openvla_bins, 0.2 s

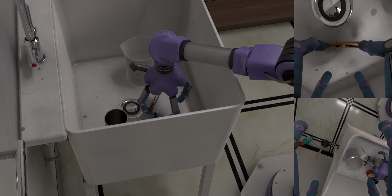R 97 -461 1429, -1 62 79, -19 77 -61, 195, tips 0 -110 179, 109 0 179, 0 109 179, -109 0 179. L 62 20 1482, 4 63 77, -38 -70 60, 94, tips 0 60 179, 60 -2 179, 0 -54 178, -55 0 178. Camera 1233, 1 -62 -79

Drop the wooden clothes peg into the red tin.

128 128 128 128 128 128 255 128 128 128 128 128 128 128 128 128 128 128 128 124 128 120 125 126 130 119 128 128 128 128 128 128 128 128 128 128 128 128
